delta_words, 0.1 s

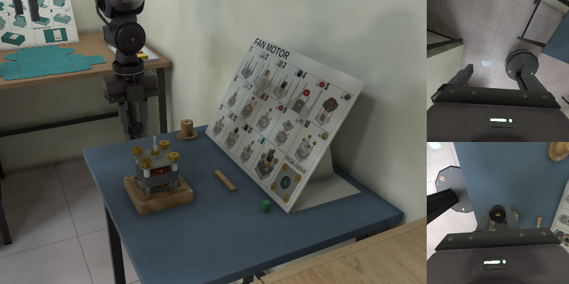R -181 428 914, 0 100 0, 90 -1 43, 33. L -515 237 1242, 0 100 0, 65 0 -76, 110. Base. Camera 546, 0 46 89, 100 0 0

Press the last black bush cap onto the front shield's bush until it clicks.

R right 21 up 29 near 37 tipaway 0 close 33 L up 1 tipaway 0 B500500500
